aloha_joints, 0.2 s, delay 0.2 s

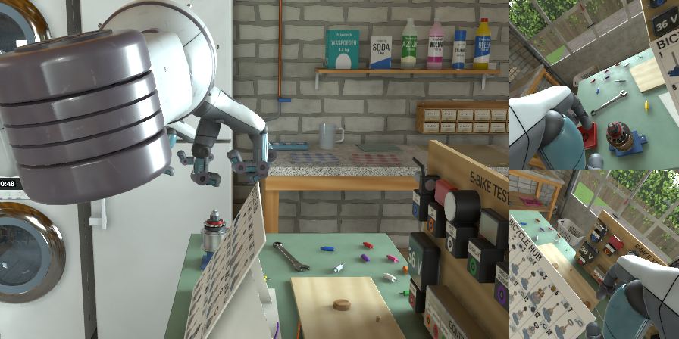R joints 114 54 -84 137 -114 84 -107, 541 -101 350, 0 -1 -100, 98 20 0, 25, tips 24 26 133, 25 90 135, 9 54 93. L joints 98 100 -85 131 62 -58 47, 505 482 241, -1 0 -100, -99 -11 1, 28, tips 24 -25 133, 25 -92 135, 9 -55 93. Torso joints 519. Base. Camera 389 -1052 584, 19 96 -21, 98 -19 1
[1.705, 1.745, -1.485, 2.294, 1.087, -1.013, 0.813, 0.24, 0.024, -0.025, 0.133, 0.025, -0.092, 0.135, 0.009, -0.055, 0.093, 1.988, 0.939, -1.465, 2.391, -1.991, 1.464, -1.869, 0.21, 0.024, 0.026, 0.133, 0.025, 0.090, 0.135, 0.009, 0.054, 0.093, 0.519, 0.000, 0.000, 0.000]

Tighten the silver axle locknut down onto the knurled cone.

done
